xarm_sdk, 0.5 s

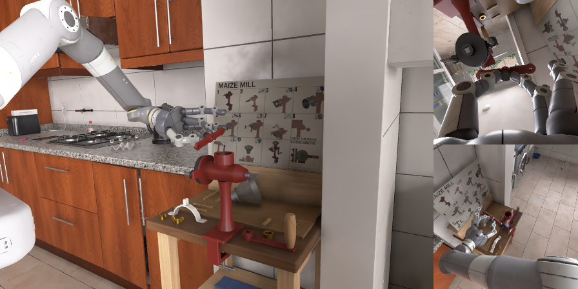R 665 12 256, 14 -95 -27, 91 1 42, 16, tips 0 -21 175, 30 94 177, 0 18 177, -30 94 176. Base. Camera 10 -628 389, 73 66 -18, 66 -75 -4
arm.set_servo_cartesian([665.0, 11.8, 255.9, 122.9, 60.3, 37.6])
arm.set_gripper_position(91)
arm.move_thumb(0.0, -21.2, 174.6)
arm.move_index(30.3, 94.2, 176.6)
arm.move_middle(0.0, 18.4, 177.2)
arm.move_ring(-30.3, 94.5, 176.1)
base.move(0.0, 0.0, 0.0)

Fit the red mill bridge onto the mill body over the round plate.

arm.set_servo_cartesian([607.6, 40.3, 186.8, 100.5, 77.7, 18.1])
arm.set_gripper_position(8)
arm.move_thumb(0.0, 7.0, 161.1)
arm.move_index(30.3, 94.1, 176.7)
arm.move_middle(0.0, -24.6, 152.2)
arm.move_ring(-30.3, 94.2, 176.3)
